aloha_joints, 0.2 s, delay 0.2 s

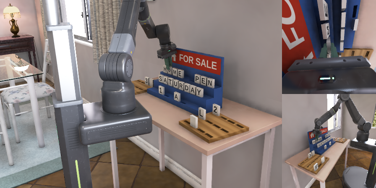R joints -54 51 74 -9 48 135, 486 442 945, 17 5 -98, -95 -24 -18, 11. Torso joints 512. Base. Camera -203 -1191 1391, 28 90 -33, 95 -31 -5
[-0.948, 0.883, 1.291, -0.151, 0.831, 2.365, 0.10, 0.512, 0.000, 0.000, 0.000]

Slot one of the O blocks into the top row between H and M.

[-0.943, 0.895, 1.282, -0.138, 0.832, 2.351, 0.35, 0.512, 0.000, 0.000, 0.000]
